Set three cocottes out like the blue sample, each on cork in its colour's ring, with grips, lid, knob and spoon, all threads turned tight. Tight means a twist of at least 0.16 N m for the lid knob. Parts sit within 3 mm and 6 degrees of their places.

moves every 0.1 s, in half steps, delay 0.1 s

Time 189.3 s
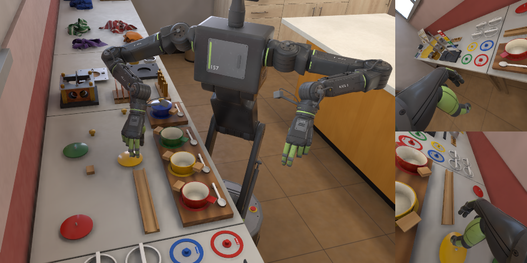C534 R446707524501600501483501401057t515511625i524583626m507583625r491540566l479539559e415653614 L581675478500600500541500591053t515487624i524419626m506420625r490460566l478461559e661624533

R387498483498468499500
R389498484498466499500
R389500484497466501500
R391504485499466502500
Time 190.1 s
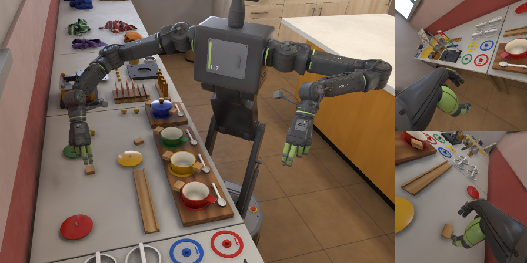C534 R400712516501600500529500404057t515511625i524583626m507583625r491540566l479539559e413649609 L581675478500600500541500591053t515487624i524419626m506420625r490460566l478461559e661624533

R486540502
R498518504
hold
hold
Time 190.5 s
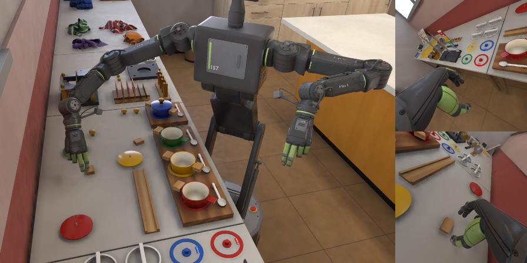C534 R397719516500600500533500405057t515511625i524583626m507583625r491540566l479539559e415653604 L581675478500600500541500591053t515487624i524419626m506420625r490460566l478461559e661624534

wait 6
R502496501
hold
hold
hold
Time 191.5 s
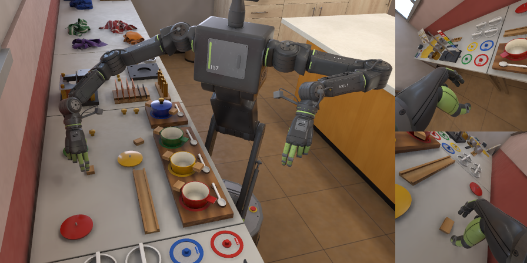C534 R397719515500600500533500405057t515511625i524583626m507583625r491540566l479539559e415653604 L581675478500600500541500591053t515487624i524419626m506420625r490460566l478461559e661624534

R510508507500502500500
R517520510
R519532511500502500500
R516534509500504500500
